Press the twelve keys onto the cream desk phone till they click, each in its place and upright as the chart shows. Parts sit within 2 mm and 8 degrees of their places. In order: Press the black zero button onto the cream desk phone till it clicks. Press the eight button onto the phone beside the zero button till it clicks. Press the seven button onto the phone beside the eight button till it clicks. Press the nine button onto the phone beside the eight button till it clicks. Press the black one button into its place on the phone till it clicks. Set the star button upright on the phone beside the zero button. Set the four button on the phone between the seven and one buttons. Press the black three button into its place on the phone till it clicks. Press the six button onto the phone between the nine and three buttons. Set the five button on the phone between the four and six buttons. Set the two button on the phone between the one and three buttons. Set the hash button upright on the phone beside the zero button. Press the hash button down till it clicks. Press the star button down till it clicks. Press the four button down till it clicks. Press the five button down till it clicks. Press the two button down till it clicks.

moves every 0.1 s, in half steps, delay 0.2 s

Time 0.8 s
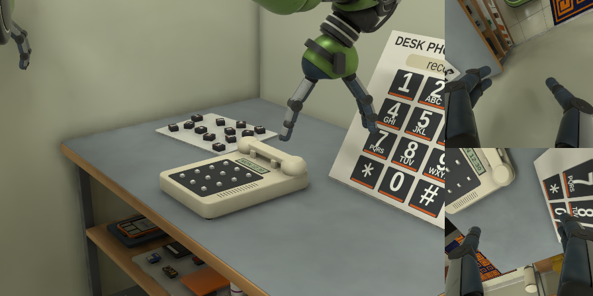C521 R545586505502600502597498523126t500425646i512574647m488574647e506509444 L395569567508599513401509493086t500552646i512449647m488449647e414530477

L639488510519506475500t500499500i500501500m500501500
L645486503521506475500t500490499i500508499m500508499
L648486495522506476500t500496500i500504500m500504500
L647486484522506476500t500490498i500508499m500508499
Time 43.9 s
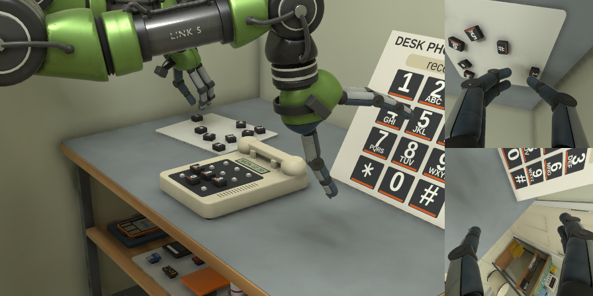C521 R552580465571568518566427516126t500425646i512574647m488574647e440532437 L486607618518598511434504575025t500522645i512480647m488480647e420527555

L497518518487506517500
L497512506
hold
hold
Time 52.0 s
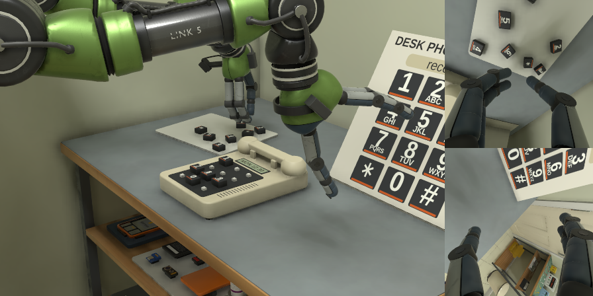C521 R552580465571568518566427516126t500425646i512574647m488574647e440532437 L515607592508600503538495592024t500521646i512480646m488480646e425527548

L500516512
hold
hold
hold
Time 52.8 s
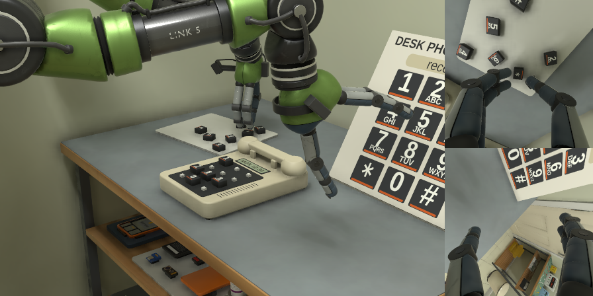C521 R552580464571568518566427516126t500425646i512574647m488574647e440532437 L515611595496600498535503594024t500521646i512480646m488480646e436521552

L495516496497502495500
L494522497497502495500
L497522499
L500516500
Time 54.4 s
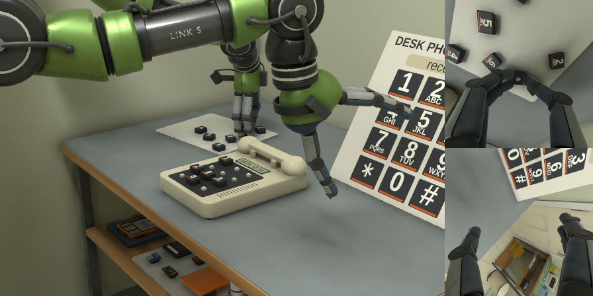C521 R552580465571568518566427516126t500425646i512574647m488574647e440532437 L515616595499600497536504593014t500516645i512484647m488484647e436521553

L486458476508480479500
L475452457511462463500
L464454438508442451500
L453460416498418441500
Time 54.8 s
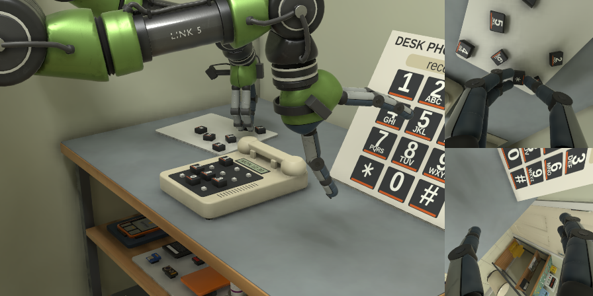C521 R552580465571568518566427516126t500425646i512574647m488574647e439532437 L514610591511599501525496597014t500516645i512484646m488484647e425526548

L447466401485402435500
L442472390466390439500
L439476380450388446500
L438480374435388460500
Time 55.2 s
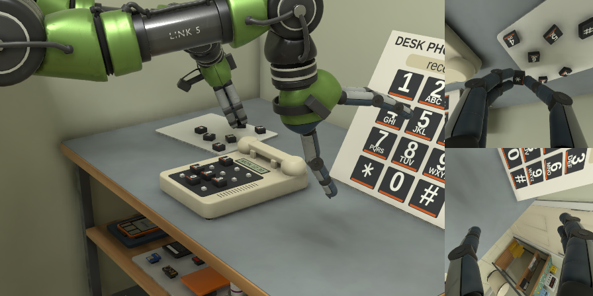C521 R551580464571568518566427516126t500425646i512574647m488574647e440532437 L506603575543590511469503595014t500516645i512484646m488484647e404531539

L437484372424390473500
L438488371419392492500
L440494373418392511500
L445498379424392528500
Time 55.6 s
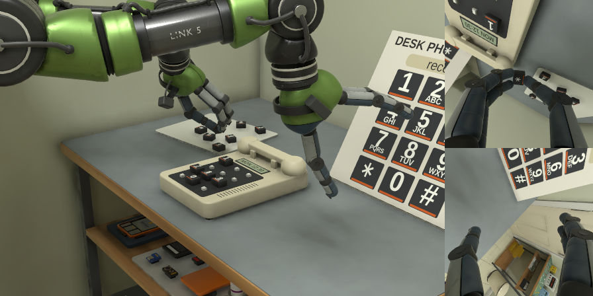C521 R552580464571568518566427516126t500425646i512574647m488574647e440532437 L497600555555583510427542554014t500516645i512484646m488484647e395532538

L450502388436394542500
L458506401455404550500
L465510416471420554500
L475516438486442548500
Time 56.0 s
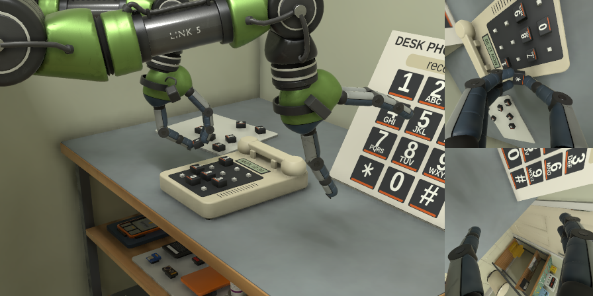C521 R552580464571568518566427516126t500425646i512574647m488574647e440532437 L486601532533594504410532471014t500516645i512484646m488484647e398532538

L482520457494462538500
L490520478498480524500
L494514490
hold
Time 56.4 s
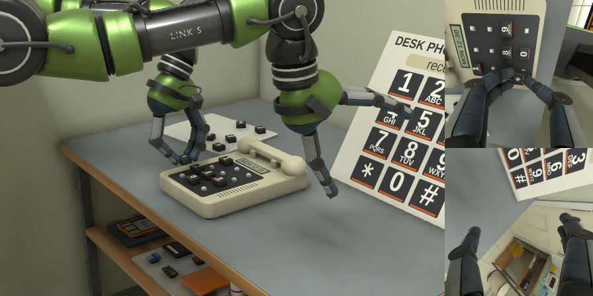C521 R552580464571568518566427516126t500425646i512574647m488574647e440532437 L483604523509599504417510445014t500516645i512484646m488484647e406531537

hold
Li500506498m500508497
hold
hold
L496508500503496494500
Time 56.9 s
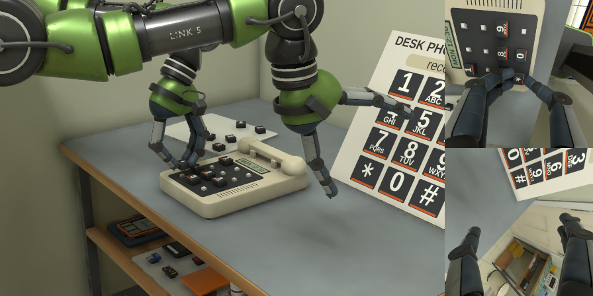C521 R551580464571568518566427516126t500425646i512574647m488574647e440532437 L482605522506600503418507444014t500516645i512484646m488484647e409531537

L494516501506496487500
L491518501506496487500
L494514501
L498508501
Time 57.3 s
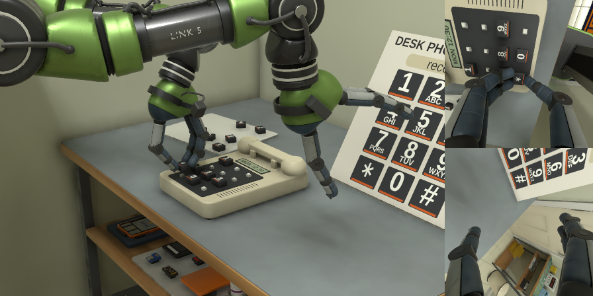C521 R552580464571568518566427516126t500425646i512574647m488574647e440532437 L482607522510599506419512442014t500516645i512484646m488484647e406531537

L498508501
hold
hold
hold
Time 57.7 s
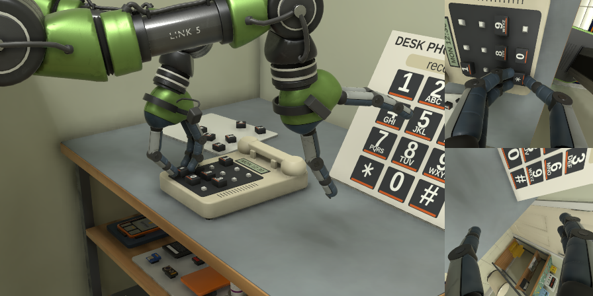C521 R552580464571568518566427516126t500425646i512574647m488574647e440532437 L482609523512599507420514442014t500516645i512484646m488484647e406531537

Lt500493498i500504499m500506498
Lt500498499i500502499m500502499
Lt500501500i500499500m500499500
Lt500502500i500498500m500498500
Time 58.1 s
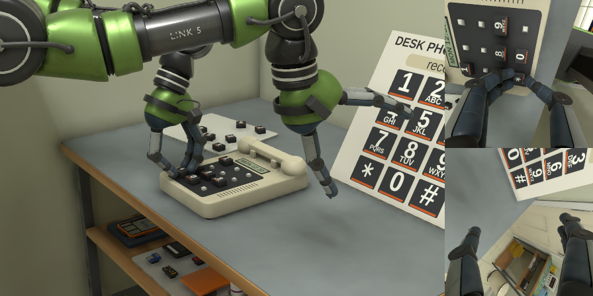C521 R552580464571568518566427516126t500425646i512574647m488574647e440532437 L482609523512599507420514442015t500516645i512484646m488484647e405531537

Lt500503500i500496500m500496500
hold
hold
Li500496501m500496501
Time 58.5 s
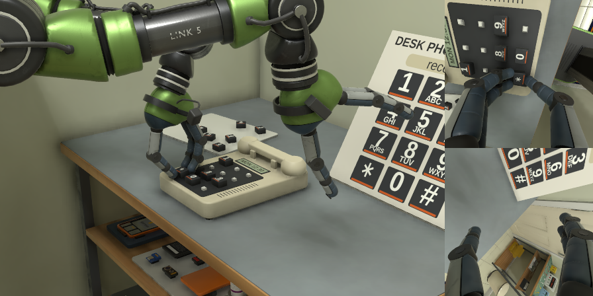C521 R552580464571568518566427516126t500425646i512574647m488574647e440532437 L482609522512599507420514442018t500519646i512483646m488483646e405531537

Li500496501
L500496500i500495501m500496501
L500492500
L500486500i500495501m500495501
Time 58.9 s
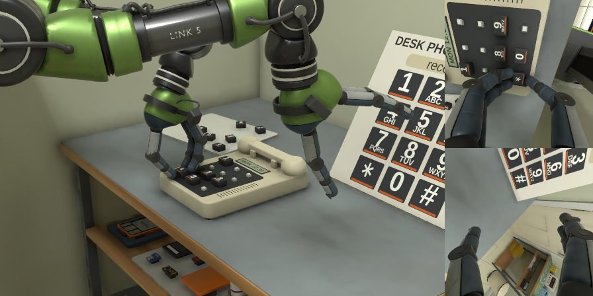C521 R551580464571568518566427516126t500425646i512574647m488574647e440532437 L482609522512599507420514442020t500520646i512483646m488482646e405531537

L499478503499498498500t500503500i500492501m500492501
L502466515496488489500t500504500i500497501m500496500
L506456534490474476500i500499500m500499500
L515458561482448462500i500502500
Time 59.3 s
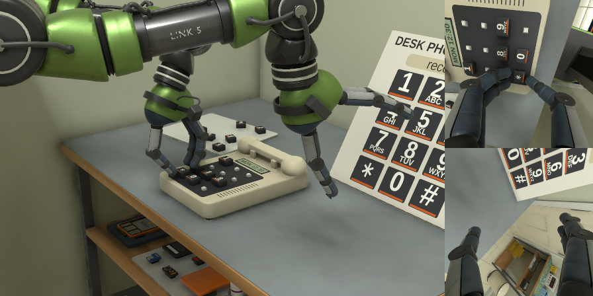C521 R552580464571568518566427516126t500425646i512574647m488574647e440532437 L482606523513599507420514441027t500521646i512477647m488477647e404531537

L521466587475422457500
L532480614471400462500
L541492629468388473500
L548506637465382492500m500501500
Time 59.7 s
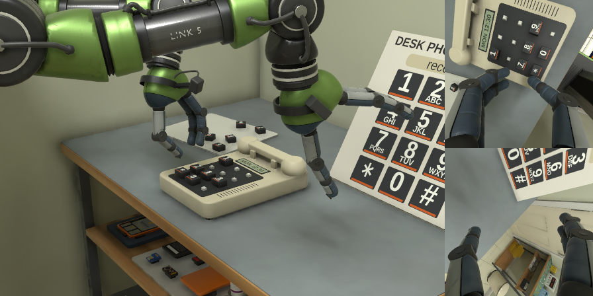C521 R551580464571568518566427516126t500425646i512574647m488574647e440532437 L486599534532595504450520416030t500524646i512477647m488477647e390532537

L550518637465380511500
L550528628466384529500
L543538614469394542500
L533546587475418545500
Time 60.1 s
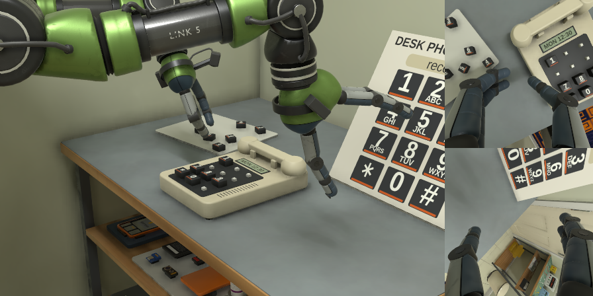C521 R551580464571568518566427516126t500425646i512574647m488574647e440532437 L493600555533594507510504401029t500524646i512478647m488477647e394532537

L524550560481444539500
L512538532491470524500
L504522514497488511500
hold
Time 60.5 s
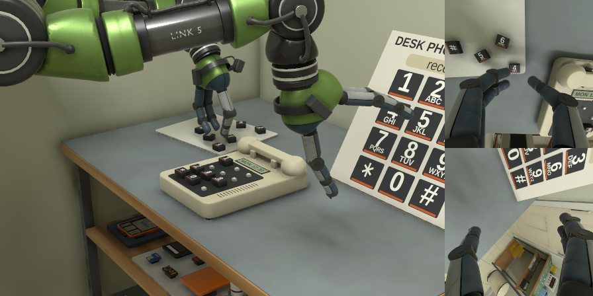C521 R552580465571568518566427516126t500425646i512574647m488574647e440532437 L499610574503600500563498422029t500524646i512478647m488478647e414529548

hold
L499498498
hold
hold
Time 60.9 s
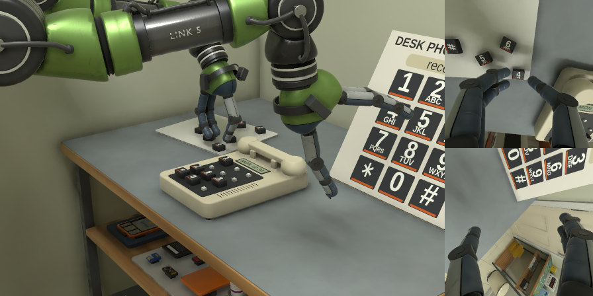C521 R551580464571568518566427516126t500425646i512574647m488574647e439532437 L499611575500600500565500424029t500524646i512478647m488478647e415529549

L498508501500502500500
L497518499500504500500
L495522499
L496520498
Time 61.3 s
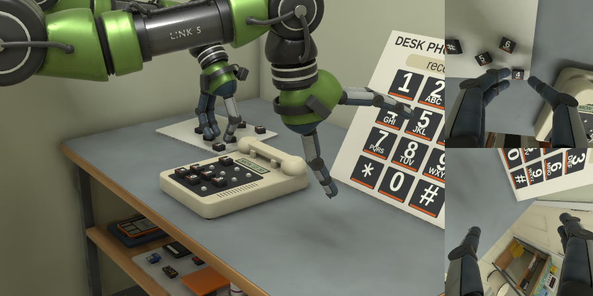C521 R552580465571568518566427516126t500425646i512574647m488574647e440532437 L499612574500600500565500424029t500524646i512478647m488478647e415529549

L497516499
L500512500t500496500i500504500m500505500
Lt500495500i500505500m500506500
Lt500495500i500505500m500506500
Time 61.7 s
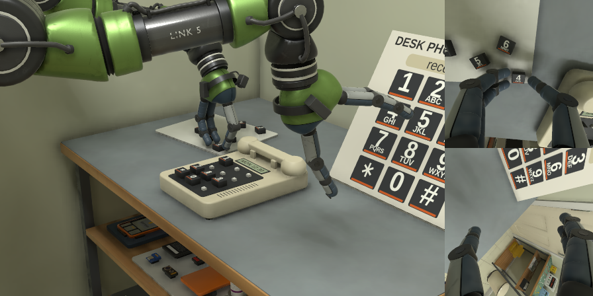C521 R551580464571568518566427516126t500425646i512574647m488574647e440532437 L499616574500600500564500423029t500524646i512478647m488478647e417529550

Lt500495500i500505500m500506500
Lt500499500i500505500m500501500
Li500501499m500502499
Lt500496498i500503499m500505498
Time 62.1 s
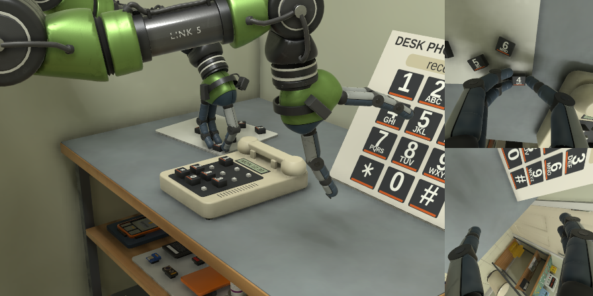C521 R552580465571568518566427516126t500425646i512574647m488574647e440532437 L499617574500600500564500423020t500519646i512482647m488483647e417529550

Lt500491497i500504498m500507497
L497498499t500489496i500506498m500508497
L497490499t500491497
L498480497501500497500m500509497
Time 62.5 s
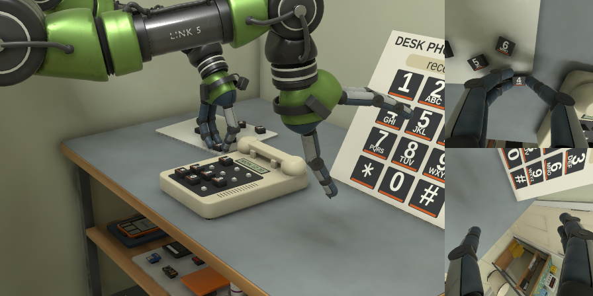C521 R552580464571568518566427516126t500425646i512574647m488574647e440532437 L499617574500600500564500423017t500518645i512484646m488483647e417529550

L496460481504500486500m500510497
L493442460509502472500i500501500
L488436428509504460500
L483440401507506457500
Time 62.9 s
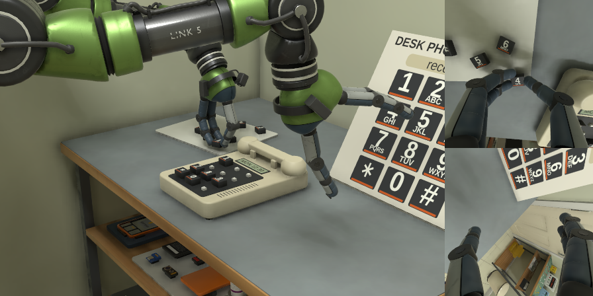C521 R552580465571568518566427516126t500425646i512574647m488574647e440532437 L499614574502600501564499423015t500516645i512487645m488483647e414529548

L482454378502508468500
L485466367496508486500
L490482369493508511500
L494496379492508530500
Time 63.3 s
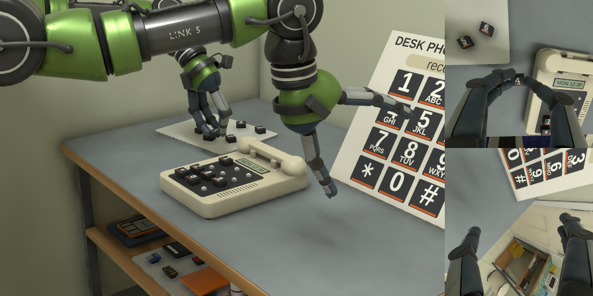C521 R551579464571568518566427516126t500425646i512574647m488574647e440532437 L497602555526596505559488420015t500516645i512487646m488483647e392532537

L496512403494506541500
L498524429497504541500
L498522462498502529500
L497514483
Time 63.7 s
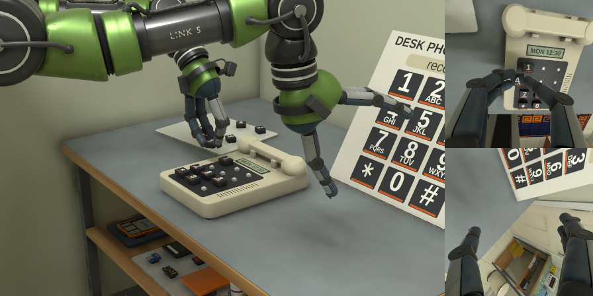C521 R552580465571568518566427516126t500425646i512574647m488574647e440532437 L496603535509600500557495418015t500516645i512487646m488483647e398532538

hold
hold
Lm500511496
hold
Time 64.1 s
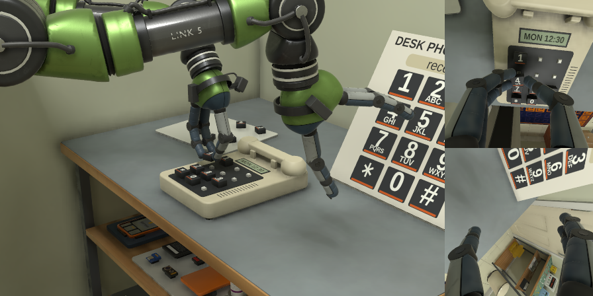C521 R552580464571568518566427516126t500425646i512574647m488574647e440532437 L496605531500600500557500418015t500516645i512487646m488483647e401532538

hold
L502504499500522500500
L502508499500540500500
L502510499500538500500
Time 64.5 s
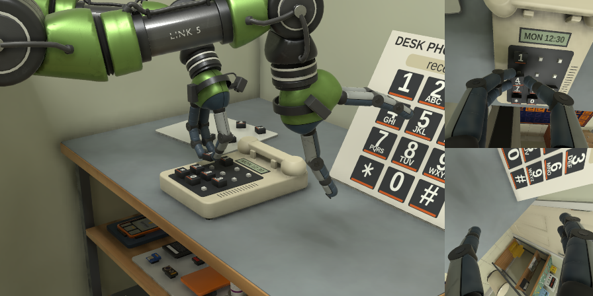C521 R552580464571568518566427516126t500425646i512574647m488574647e440532437 L496605531500600500556500417015t500516645i512487646m488483647e402532538

L500510500
L498512501
L497514499
L497514499
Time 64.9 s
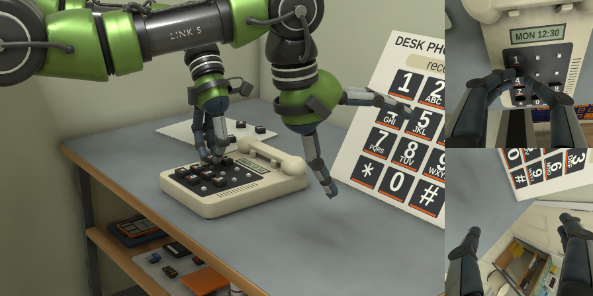C521 R552580464571568518566427516126t500425646i512574647m488574647e440532437 L496607531500600500540500408015t500516645i512487646m488483647e406531539

L499514498
L500516500
L498516501
hold
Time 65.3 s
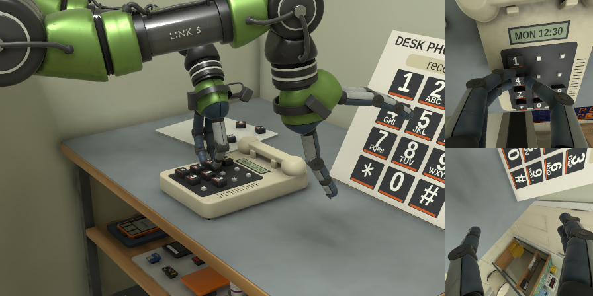C521 R551580464571568518566427516126t500425646i512574647m488574647e440532437 L496609531500600500540500408015t500516645i512487646m488483647e406531539

Lm500509497
hold
hold
L498506501t500497499m500505499
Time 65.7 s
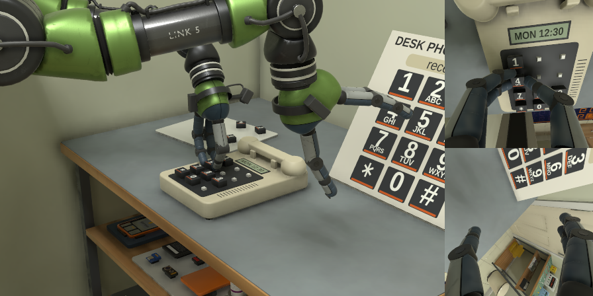C521 R551580464571568518566427516126t500425646i512574647m488574647e440532437 L496610531500600500540500408014t500516644i512487645m488483646e407531539

L498500501t500501500m500501500
L498496501t500502500i500498500m500499500
L498492501t500503500i500497500m500497500
L498484501t500503500i500495500m500496500
L499474503501500497500t500501500i500498500m500499500
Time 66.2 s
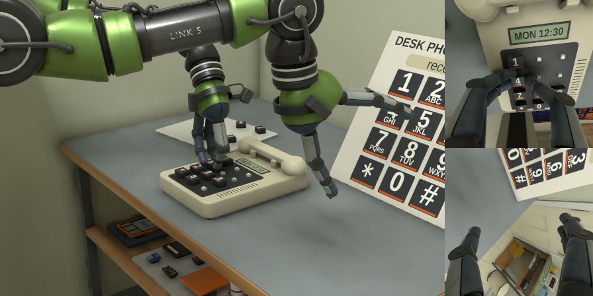C521 R552580464571568518566427516126t500425646i512574647m488574647e440532437 L496610531500600500540500408018t500519644i512487645m488481646e407531539

L501462513500494488500i500498500m500501500
L504458526500486479500i500497501m500501500
L512462548498470469500t500501500i500496501
L521468571496456461500t500501500
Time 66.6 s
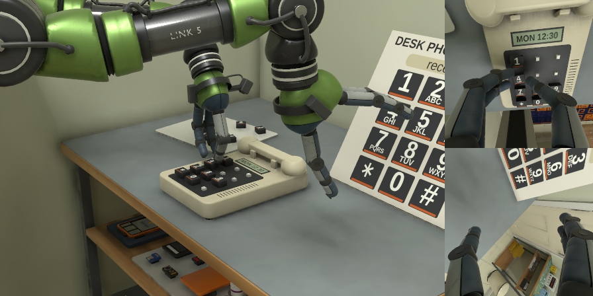C521 R552580464571568518566427516126t500425646i512574647m488574647e440532437 L497604533505600500543498410021t500520644i512484645m488480646e402532539

L530476594493438456500t500502501
L535482611491426457500t500501501i500498501m500499501
L543492625488418463500
L546500633485416474500
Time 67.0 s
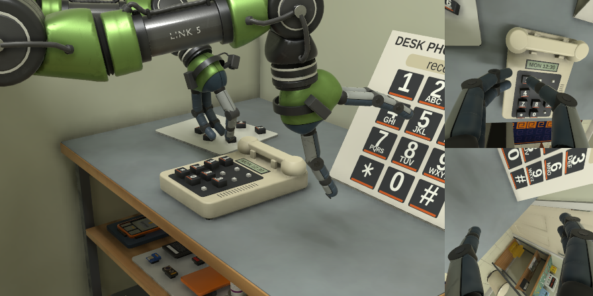C521 R551580464571568518566427516126t500425646i512574647m488574647e440532437 L503599549530596502568481429024t500521645i512481646m488480646e393532537

L551506639481416488500
L552512641478416499500
L554518635475416512500
L551522626474418522500
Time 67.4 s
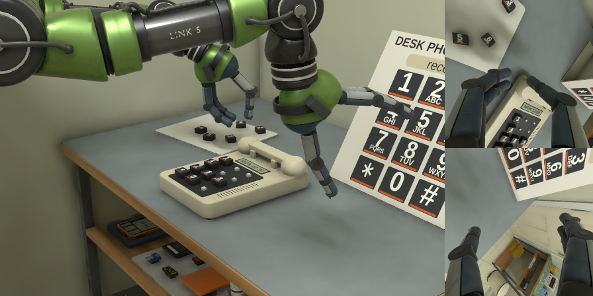C521 R552580464571568518566427516126t500425646i512574647m488574647e440532437 L511600573536593509591467474025t500521645i512480647m488479647e399532539

L547526612473426530500
L541532597476438535500
L532536574481454534500
L520538551485470530500
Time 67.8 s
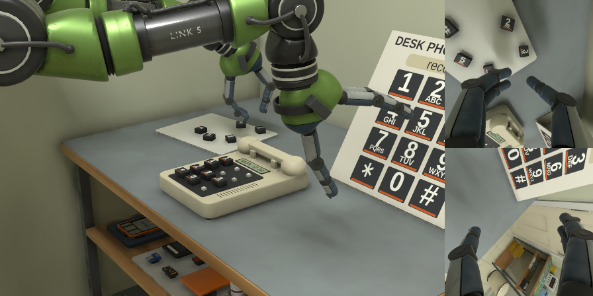C521 R552580465571568518566427516126t500425646i512574647m488574647e440532437 L519605594517598505596482522025t500521645i512480647m488479647e419528550

L509528527492484518500
L502516511
hold
hold
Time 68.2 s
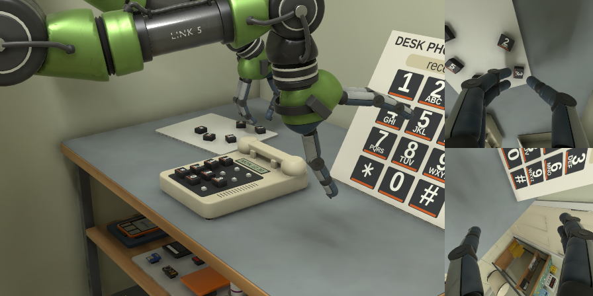C521 R552580465571568518566427516126t500425646i512574647m488574647e439532437 L522611601503600499593498536025t500521645i512480647m488479647e433522558

L499498498
hold
hold
L499508498500504504500
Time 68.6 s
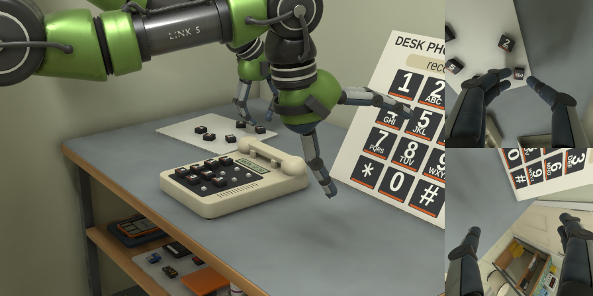C521 R551580464571568518566427516126t500425646i512574647m488574647e439532437 L521611601503600499593497536025t500521645i512480647m488479647e433522558

L501516497501508506500
L501520497
L499520498
L497516499
